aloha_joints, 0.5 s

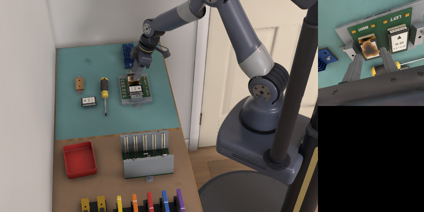R joints 1 43 87 23 37 -58, 586 44 58, 26 23 -94, -65 76 0, 41. Torso joints 482. Base. Camera -256 1214 1245, 38 -61 -69, -85 -53 0
[0.017, 0.747, 1.511, 0.396, 0.653, -1.013, 0.37, 0.482, 0.000, 0.000, 0.000]

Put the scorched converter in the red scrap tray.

[0.011, 0.799, 1.502, 0.418, 0.609, -1.035, 0.37, 0.482, 0.000, 0.000, 0.000]
